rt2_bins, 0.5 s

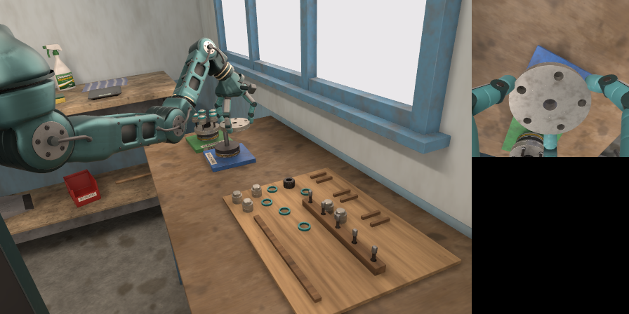R 521 407 140, 0 0 -100, -100 0 0, 91, tips 0 -54 152, 47 27 152, -46 27 152. Base. Camera 286 -580 498, 20 88 -43, 96 -27 -10

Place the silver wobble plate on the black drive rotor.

0 110 154 124 129 128 138 123 128 128 128 128 128 128 128 128 128 128 128 128
